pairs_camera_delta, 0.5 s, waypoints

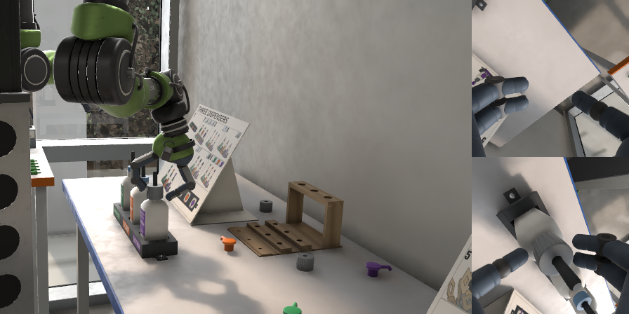R -181 84 1213, -39 90 18, -92 -38 -9, 46, tips 0 -32 129, 12 31 130, -12 31 131. L -416 -131 1624, -5 98 20, -90 -13 41, 45, tips 0 32 130, 12 -31 131, -12 -31 131. Base. Camera 464, 5 -98 -20

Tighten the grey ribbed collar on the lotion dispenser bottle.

R: position x=+2 y=+1 z=-3 rotation rx=+3.7 ry=-66.5 rz=-14.2 grip=-7 thumb thumb_x=+0 thumb_y=+5 thumb_z=+0 index index_x=+0 index_y=-5 index_z=+0 middle middle_x=+0 middle_y=-5 middle_z=-1 | L: position x=+0 y=+0 z=+0 grip=-1 thumb thumb_x=+0 thumb_y=+0 thumb_z=+0 index index_x=+0 index_y=+0 index_z=-1 middle middle_x=+0 middle_y=+0 middle_z=-1 | base forward=+0 left=+0 turn_left=+0.0
